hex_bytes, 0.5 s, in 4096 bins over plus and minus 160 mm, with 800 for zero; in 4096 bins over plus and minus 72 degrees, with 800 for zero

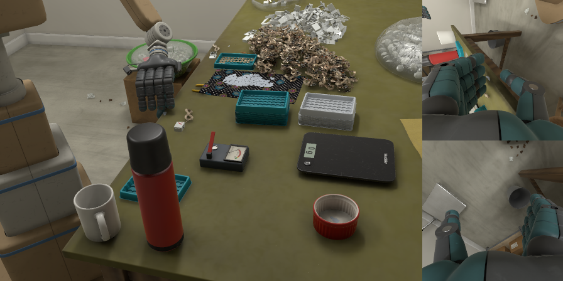R -532 540 406, 0 100 0, 88 0 47, 156, tips 0 -96 181, 43 93 184, 14 93 184, -14 93 184, -43 93 184. L -211 668 1185, 1 54 -84, 4 84 54, 34, tips 0 32 180, 43 -28 183, 14 -28 183, -14 -28 183, -43 -28 183. Camera 1413, -4 56 83, 100 7 0

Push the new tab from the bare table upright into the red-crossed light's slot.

8008008008008008000008008008008008008008008008008008008008008008008247C580E8BB7D17DDDB88007B17F580083E80280084780580084A80080083E802
